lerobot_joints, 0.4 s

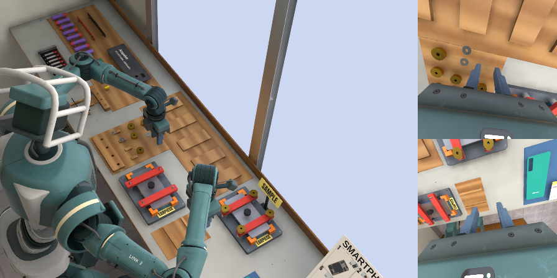R joints 119 73 -100 122 -74 101 -130, 353 -311 173, 0 0 -100, -1 -100 0, 40. L joints 81 36 -84 102 82 -92 66, 451 130 26, 0 0 -100, 0 -100 0, 29. Torso joints 367. Base. Camera -154 -991 1545, 39 51 -77, 84 -55 5
{"right_j1.pos": 118.9, "right_j2.pos": 73.2, "right_j3.pos": -99.5, "right_j4.pos": 121.6, "right_j5.pos": -73.6, "right_j6.pos": 101.1, "right_j7.pos": -130.0, "right_grip.pos": 37, "left_j1.pos": 80.7, "left_j2.pos": 36.2, "left_j3.pos": -84.4, "left_j4.pos": 102.4, "left_j5.pos": 82.5, "left_j6.pos": -91.5, "left_j7.pos": 65.8, "left_grip.pos": 27, "t1.pos": 367.5, "forward.pos": 0.0, "left.pos": 0.0, "turn_left.pos": 0.0}

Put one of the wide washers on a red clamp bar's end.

{"right_j1.pos": 118.9, "right_j2.pos": 73.2, "right_j3.pos": -99.5, "right_j4.pos": 121.6, "right_j5.pos": -73.6, "right_j6.pos": 101.2, "right_j7.pos": -130.1, "right_grip.pos": 37, "left_j1.pos": 81.7, "left_j2.pos": 41.1, "left_j3.pos": -84.3, "left_j4.pos": 99.8, "left_j5.pos": 83.7, "left_j6.pos": -91.1, "left_j7.pos": 58.3, "left_grip.pos": 27, "t1.pos": 367.5, "forward.pos": 0.0, "left.pos": 0.0, "turn_left.pos": 0.0}
